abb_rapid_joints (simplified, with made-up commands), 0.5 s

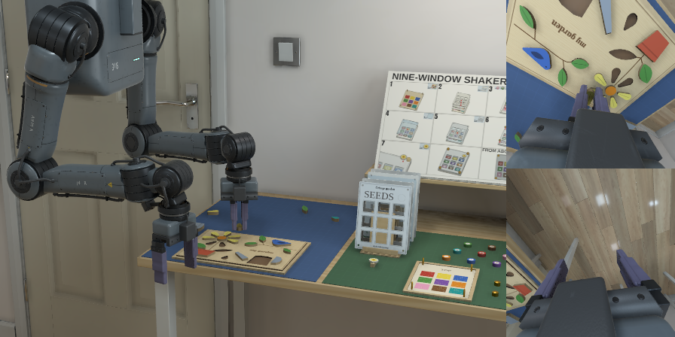R joints -22 -4 8 122 -3 -100 13, 300 -280 64, 0 0 -100, -34 -94 0, 94. L joints -6 0 -23 106 -16 -101 -34, 352 73 53, 0 0 -100, -96 -29 0, 15. Torso joints 547. Base. Camera 835 -1777 720, -23 94 -26, 97 23 0
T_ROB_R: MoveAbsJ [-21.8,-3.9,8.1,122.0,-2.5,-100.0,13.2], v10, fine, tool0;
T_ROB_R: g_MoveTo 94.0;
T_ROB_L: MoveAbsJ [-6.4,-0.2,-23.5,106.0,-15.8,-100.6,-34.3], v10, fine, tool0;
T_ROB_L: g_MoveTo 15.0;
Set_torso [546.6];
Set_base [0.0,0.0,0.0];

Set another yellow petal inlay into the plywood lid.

T_ROB_L: MoveAbsJ [-5.6,1.8,-34.3,103.2,-13.7,-97.8,-24.2], v150, fine, tool0;
T_ROB_L: g_MoveTo 0.0;
